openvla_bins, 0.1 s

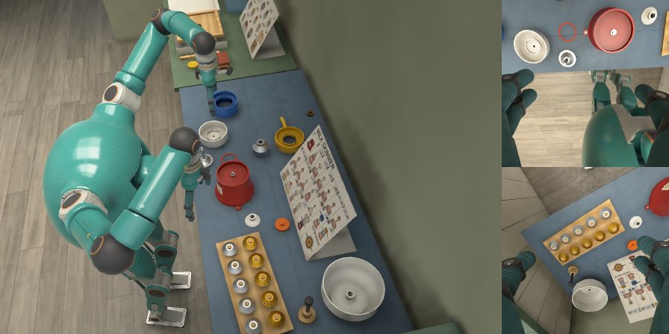R -148 87 1215, 4 62 78, 22 -77 60, 107, tips 0 -63 146, 12 61 147, -12 61 147. L -136 -238 1534, 4 62 78, 9 78 -63, 106, tips 0 63 146, 12 -61 147, -12 -61 147. Base. Camera 1470, -4 -63 -78

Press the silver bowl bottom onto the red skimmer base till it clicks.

126 150 125 129 133 135 185 128 129 129 128 126 129 128 126 129 123 137 146 126 126 125 193 128 127 128 128 124 128 128 124 128 128 128 128
